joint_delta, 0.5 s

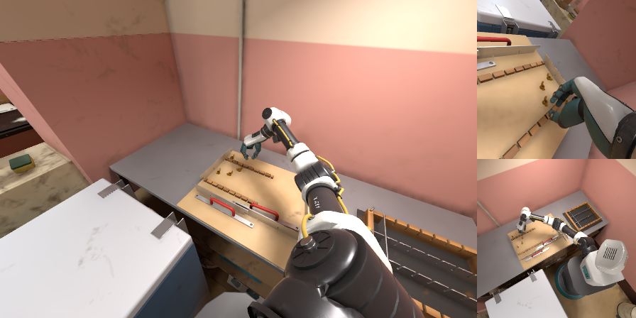R joints 33 58 65 83 -86 -59, 468 -572 116, 4 1 -100, 76 65 4, 13, tips 15 32 124, 24 61 125, 6 60 125, -10 40 66, -22 39 59. Torso joints 358. Base. Head -45 38. Camera 65 -69 630, 53 -56 -64, -71 -70 2

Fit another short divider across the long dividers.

R627319477207537703501t500500501r500500499l500500500 B500500500
